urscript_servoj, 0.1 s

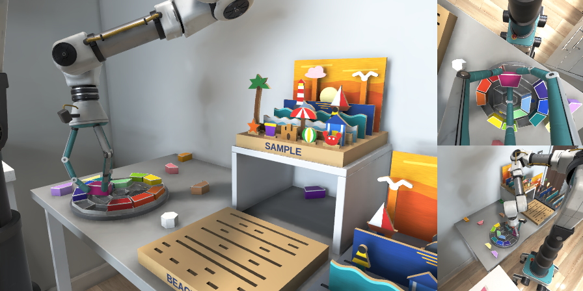R joints 84 15 -120 130 73 -75 48, 282 8 76, -11 -14 -98, 35 92 -17, 39, tips 0 -26 199, 21 11 199, -25 14 199. Torso joints 496. Base. Camera -278 -513 346, 91 35 -24, 35 -94 -2
servoj([1.4593, 0.2696, -2.0996, 2.2610, 1.2807, -1.3004, 0.8443])
rq_move(198)
set_thumb([0.000, -0.026, 0.199])
set_index([0.021, 0.011, 0.199])
set_middle([-0.025, 0.014, 0.199])
set_torso([0.496])
set_base([0.000, 0.000, 0.0000])

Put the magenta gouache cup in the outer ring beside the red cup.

servoj([1.4358, 0.2674, -2.1055, 2.2659, 1.2623, -1.2995, 0.9100])
rq_move(220)
set_thumb([0.000, -0.024, 0.198])
set_index([0.016, 0.011, 0.198])
set_middle([-0.017, 0.010, 0.197])
